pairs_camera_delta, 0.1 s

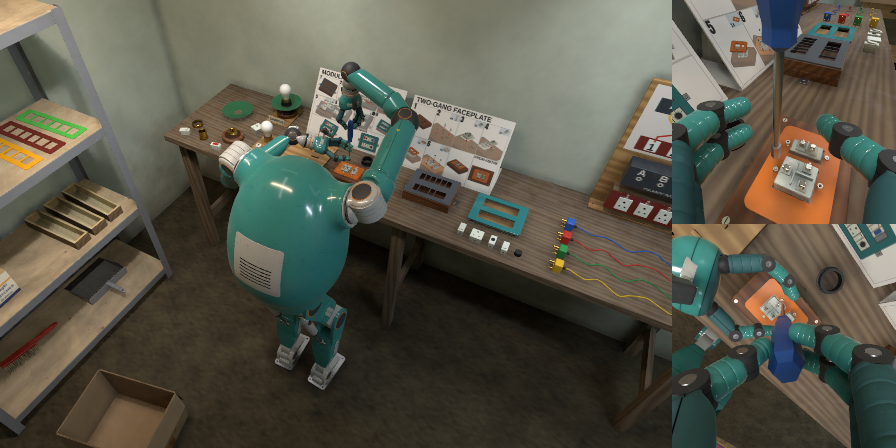R 55 -387 1868, 1 64 77, 92 -30 24, 13, tips 0 -17 145, 12 12 146, -12 16 146. L 49 -292 1962, 95 27 13, -12 73 -67, 49, tips 0 34 145, 12 -33 146, -12 -32 146. Base. Camera 2171, 0 -68 -73

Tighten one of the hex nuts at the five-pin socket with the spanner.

R: position x=-1 y=+2 z=-1 rotation rx=+0.3 ry=-17.4 rz=-19.3 grip=-13 thumb thumb_x=+0 thumb_y=+10 thumb_z=-4 index index_x=+0 index_y=-4 index_z=-1 middle middle_x=+0 middle_y=-12 middle_z=-4 | L: position x=+0 y=-14 z=-13 rotation rx=-0.1 ry=+2.6 rz=-2.4 grip=-1 thumb thumb_x=+0 thumb_y=+0 thumb_z=+0 index index_x=+0 index_y=+0 index_z=+0 middle middle_x=+0 middle_y=+0 middle_z=+0 | base forward=+0 left=+0 turn_left=+0.0
